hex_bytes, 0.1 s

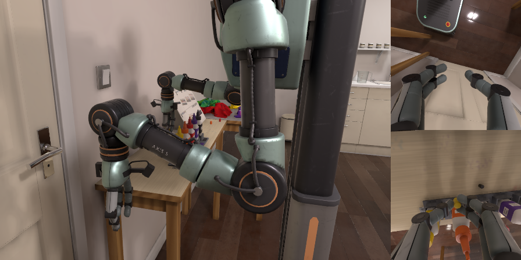R -120 380 1284, 1 100 9, 27 -9 96, 3, tips 0 -11 146, 12 10 147, -12 8 147. L -166 378 564, 0 100 0, -3 0 -100, 34, tips 0 26 145, 12 -25 146, -12 -25 146. Base. Camera 513, 1 28 96, 100 -2 0

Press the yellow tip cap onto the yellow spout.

7AA75E7327FE81F6D7FFF800800800800800800800800800800800800800800800BA4800800800800800800800800800800800800
